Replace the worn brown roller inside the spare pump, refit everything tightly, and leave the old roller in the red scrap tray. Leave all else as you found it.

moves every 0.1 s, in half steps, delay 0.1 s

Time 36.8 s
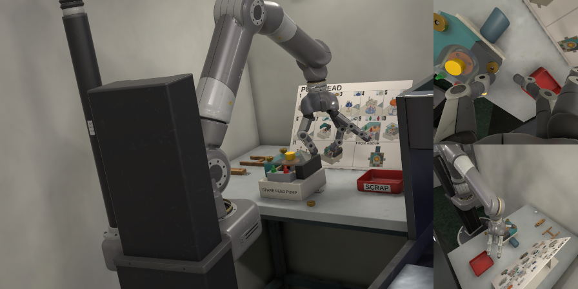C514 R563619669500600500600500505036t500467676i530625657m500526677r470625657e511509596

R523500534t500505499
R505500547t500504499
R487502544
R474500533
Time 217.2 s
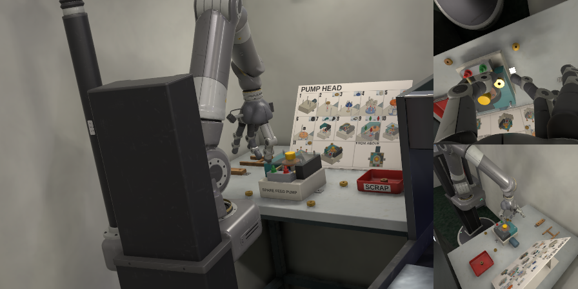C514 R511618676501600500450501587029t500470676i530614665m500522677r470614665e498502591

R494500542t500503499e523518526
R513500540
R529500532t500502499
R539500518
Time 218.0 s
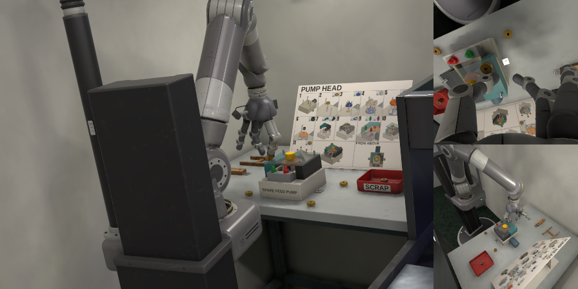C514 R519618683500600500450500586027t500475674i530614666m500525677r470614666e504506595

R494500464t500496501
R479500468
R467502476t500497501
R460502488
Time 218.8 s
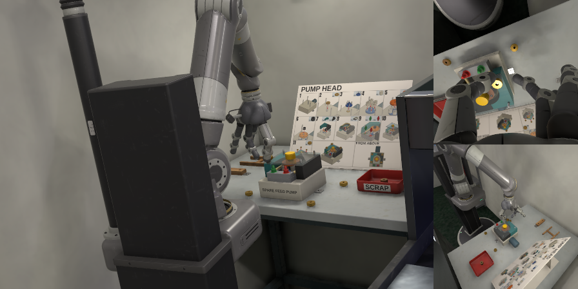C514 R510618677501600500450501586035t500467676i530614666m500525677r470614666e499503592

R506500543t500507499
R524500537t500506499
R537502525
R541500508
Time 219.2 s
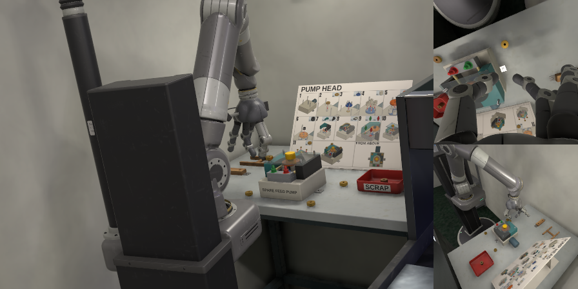C514 R512618685500600500450501587026t500475675i530614666m500525677r470614666e503506597

R537500492t500499500i500502498m500501500r500502498
R528498478t500497501i500504497r500504497
R518500467t500496501
R501500463t500495501
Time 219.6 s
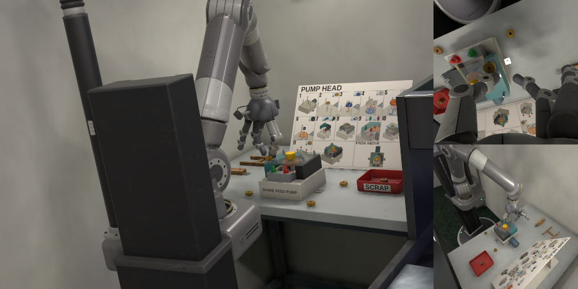C514 R520618682500600500450500586026t500476674i530617664m500526677r470616664e503505594

R484500463t500494501r500501499
R470502472t500495501
R461502484
R459502498
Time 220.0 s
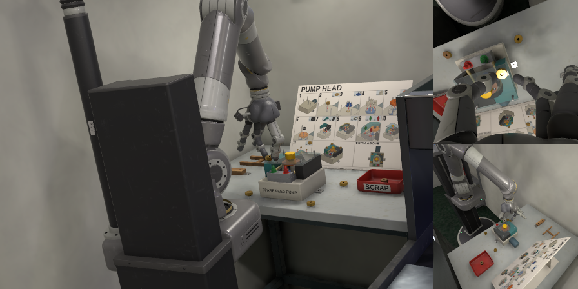C514 R517618676501600500450500586034t500468676i530618662m500526677r470618663e499502590

R461500509t500502500
R469500526t500504499
R481500539t500506499
R500500543t500507499
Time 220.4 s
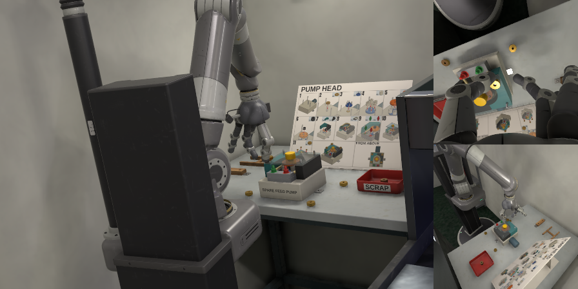C514 R509619678500600500450501587036t500466677i530618662m500526677r470618662e499503593

R519500540i500501499r500501499
R538500532
R540502514t500501500
R538500497t500499500i500501499
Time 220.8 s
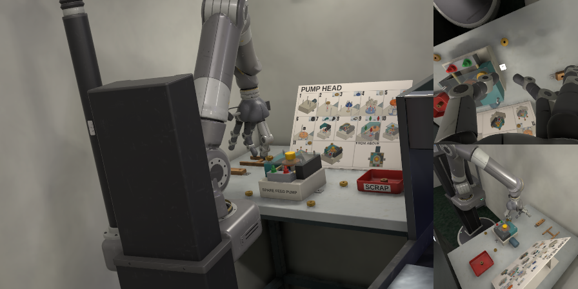C514 R514618685500600500450501587028t500474675i530619662m500526677r470619662e503506598

R533500481t500498500i500502499r500502499e514498485
R522500470t500497500
R507500463t500496501
R486500464
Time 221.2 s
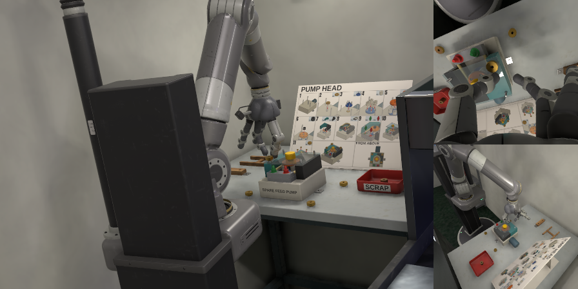C514 R520618681500600500450500586028t500474675i530621660m500526677r470621660e504505593

R476500472t500496501
R479500485
hold
Rt500502500
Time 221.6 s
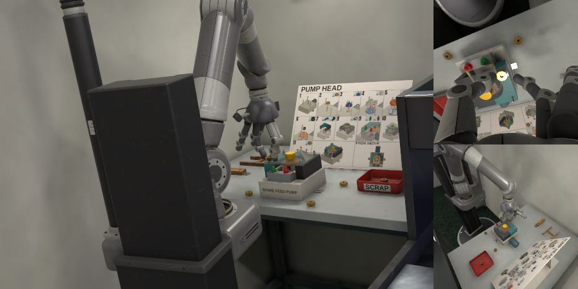C514 R517618676501600500449500586034t500468676i530621660m500526677r470621660e501503590

hold
R494502501t500503500
R482502498t500504499
R468500496
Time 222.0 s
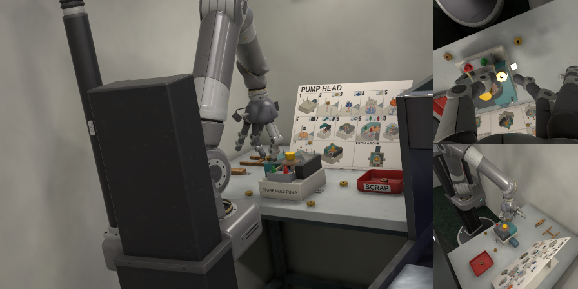C514 R517618676501600500450500586034t500468676i530621660m500526677r470621660e500502590

R461500507t500505499
R464500522t500506499
R479500536
R496498542t500507498
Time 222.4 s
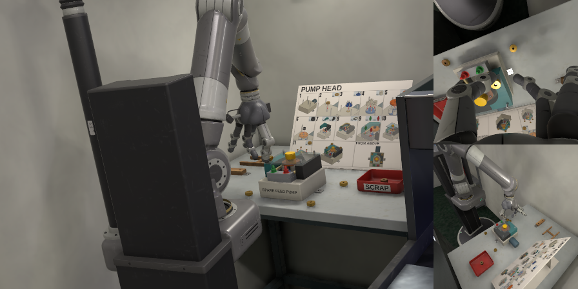C514 R509619678501600500450501586033t500469676i530621660m500526677r470621660e499503593

R515500541
R531500532
R538500515t500499500i500501499m500501500
R537500499t500497501i500502498r500502498
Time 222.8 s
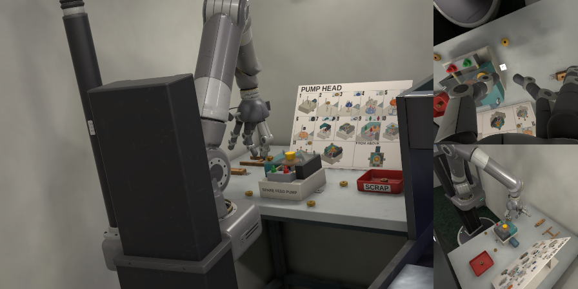C514 R513618685500600500450501586027t500475675i530621660m500526677r470621660e504506597

R533500483t500496501i500503497r500503497
R525500471
R507500463t500495502r500504496
R488500462t500496501
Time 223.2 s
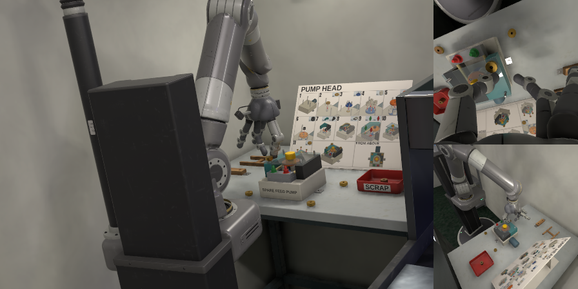C514 R520619681500600500450500586030t500473675i530623658m500527677r470620661e503505593

R474500471t500496501
R466500479r500505496
R461500493
R458500504t500502500
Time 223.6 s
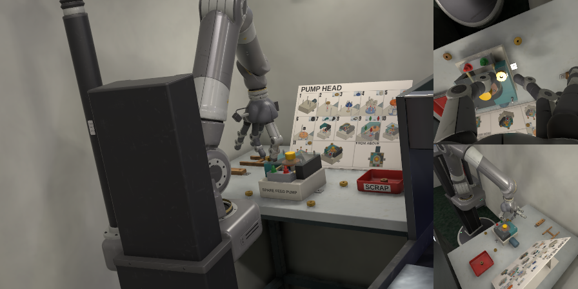C514 R515618675501600500450500586036t500467677i530624658m500527677r470622659e499502590

R466500523r500501499
R479500534t500504499
R498500543t500506499
R515500541
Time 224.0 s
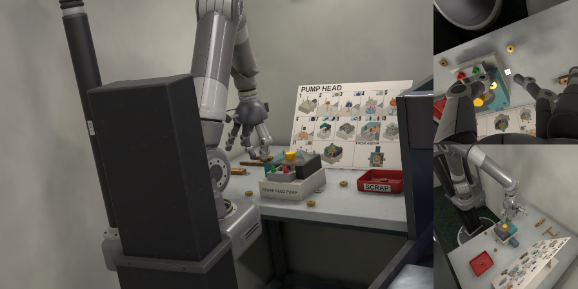C514 R509618680500600499450501587036t500467677i530624658m500527677r470625657e500504594

R535502533t500505499
R543500517
R542500498
R535500484t500499500
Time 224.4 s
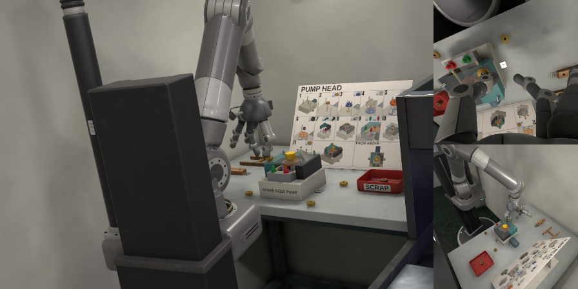C514 R516618685500600500450501586029t500474675i530624658m500527677r470624657e504506597

R523500471t500497501
R509500463t500496501
R490500463t500495501
R478500470t500495501
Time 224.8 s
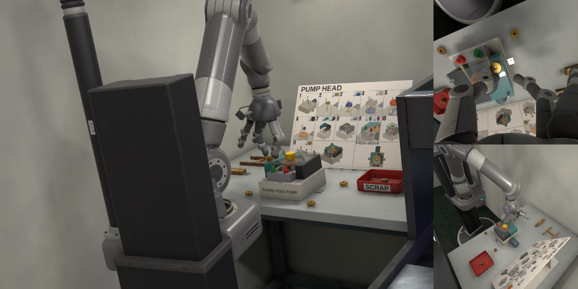C514 R520618679501600500449500586029t500474675i530624658m500527677r470624657e502504592

R483504475t500496501
R497504479
R503502488
R503500497t500501500m500500501
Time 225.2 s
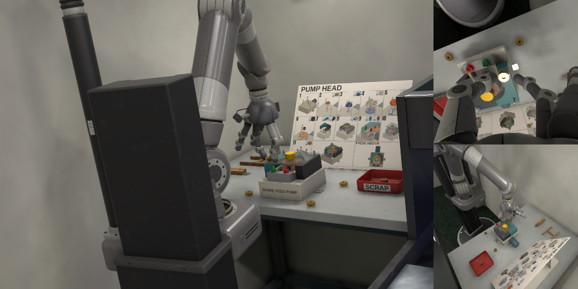C514 R518619674501600500449500586034t500469676i530624658m500527677r470624657e500502589

hold
Ri500501499
Rt500506500i500502498m500496501r500502498
Rt500508500m500492498
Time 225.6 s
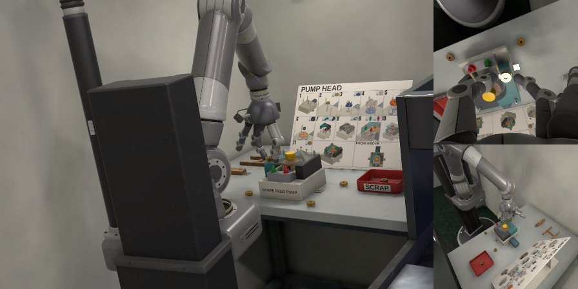C514 R518619674501600500450500586033t500470676i530624657m500526679r470625657e500502589

Rt500512498m500492498
Rt500512497m500492498
Rt500513496m500492497
Rt500514495
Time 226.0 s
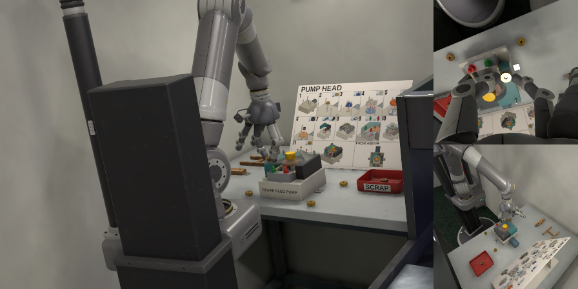C514 R518619674501600500450500586020t500478676i530626656m500522678r470626655e500502589

hold
Rm500491497
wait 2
R499498504500542500500
R499498504500586500500e493500502
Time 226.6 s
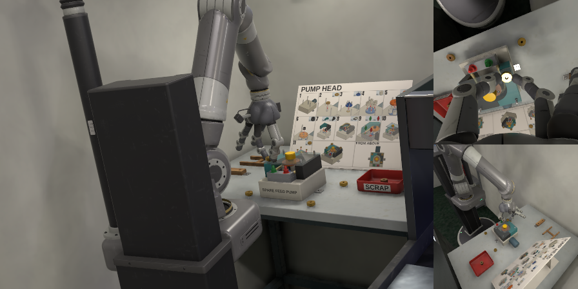C514 R519619673500600500462501592019t500480675i530626656m500522678r470626655e499502590

R497500503500598500500
R497498503502600500500
R497498503502600500500
R499500504500600500500
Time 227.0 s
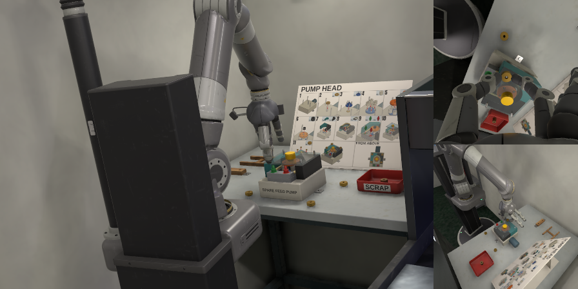C514 R518619673500600500536500593018t500480675i530626656m500522677r470626655e497502590

R499500504500600500500
R501498504500600500500
R501498504500600500500
R501500504500600498500
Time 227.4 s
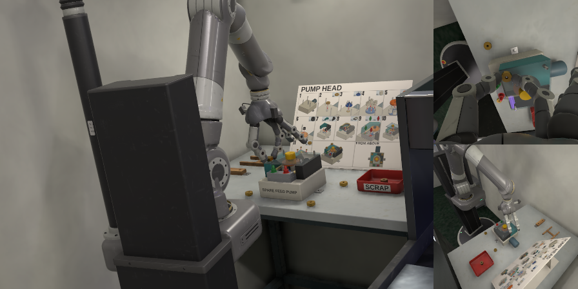C514 R518619673499600499591501541018t500480675i530626656m500522677r470626655e493501592

R503500503500600498500
R503500503500600500500
R503500503500600500500
R504500501500600498500
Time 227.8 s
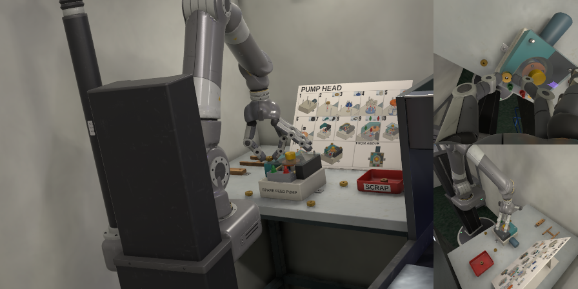C514 R518619674499600500594501467018t500481675i530626656m500522678r470626655e491501593

R504500499500600498500e496498501
R504500499500600500500
R504500499500600500500
R506502499498602500500
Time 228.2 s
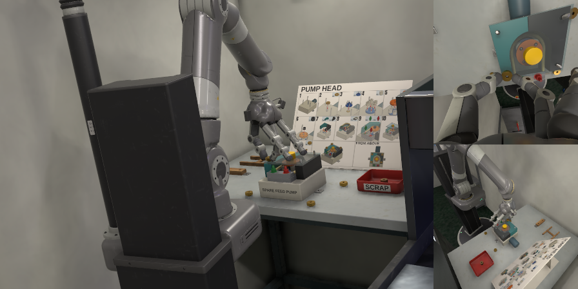C514 R518619674499600501545501411017t500481675i530626656m500522678r470626655e489501593

R504502499498602500500
R503502497498600500500
R503504497498594500500
R507504496500558498500
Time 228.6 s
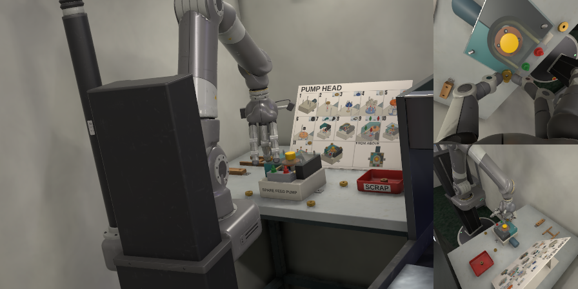C514 R517618675499600500472500404015t500482674i530626656m500521677r470626655e486501594

R507504496500520500500
R503506495498504500500
hold
hold
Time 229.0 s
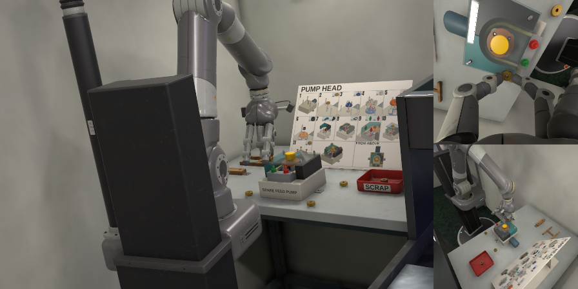C514 R518618674500600501464501407015t500483674i530626656m500521677r470626655e486500594

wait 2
Rt500504499m500496499
Rt500501500m500499500
Rt500498500m500502500
R503506495500494500500t500497500m500503500
R503506497500460500500t500496500m500504500
R501504496498422500500m500504500
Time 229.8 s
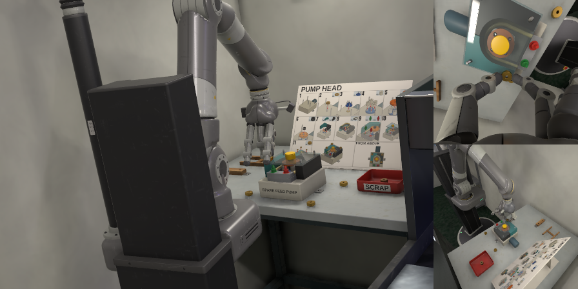C514 R518618674500600501477501403021t500480674i530626656m500524677r470626655e486500594

R500502498498404500500t500497500m500501500
R498502500500402502500
R500500500500404502500
R500500500500404500500
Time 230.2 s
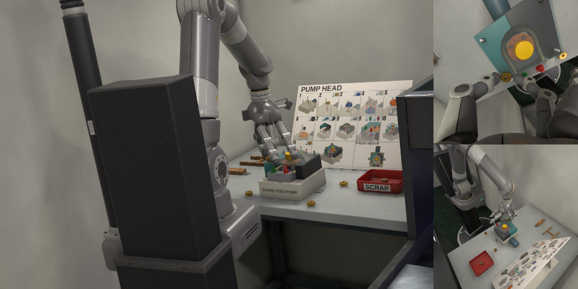C514 R518619674499600500549500413025t500477674i530626656m500526677r470626655e488501594

R500500500500404500500
R500500498500404500500t500501500e516500492
R500500498500402500500
R500500498500404500500
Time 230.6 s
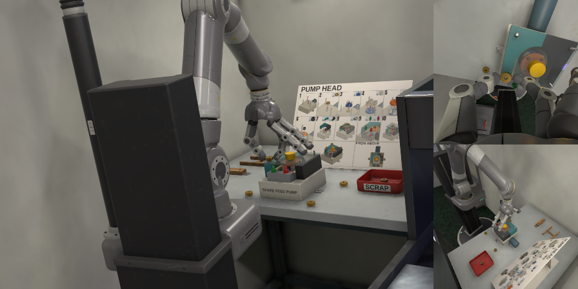C514 R518619674500600500596500471025t500477674i530626656m500525677r470626655e491501593

R500500500500404500500
R500500500500402502500
R502500500500400502500
R502500500502400500500
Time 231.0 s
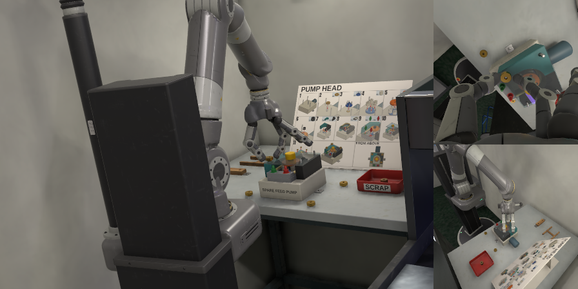C514 R518619674500600499589501545025t500477674i530626656m500525677r470626655e494501592

R500500500502398500500t500501499
R500500498500398500500t500502499
R502500499500400500500
R502500500500400500500e520504493
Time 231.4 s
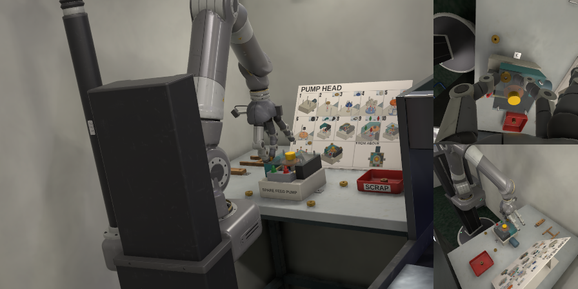C514 R518619674500600500530500595025t500477674i530626656m500525677r470626655e496501591

R500500500500398500500
R502500500500400500500
R500500502500400500500
R500500502500398500500
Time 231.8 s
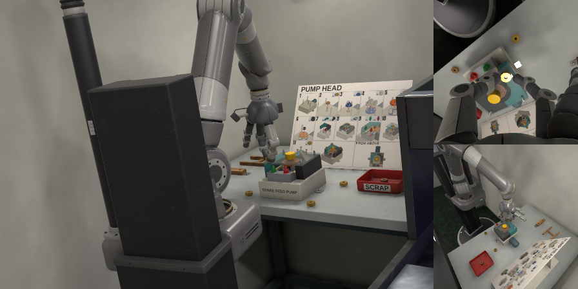C514 R518619674500600500454500589024t500478674i530626656m500525677r470626655e500502589

R502500500502398500500
R500500500502420500500
R500500502500462500500
R500500502498490500500t500501500
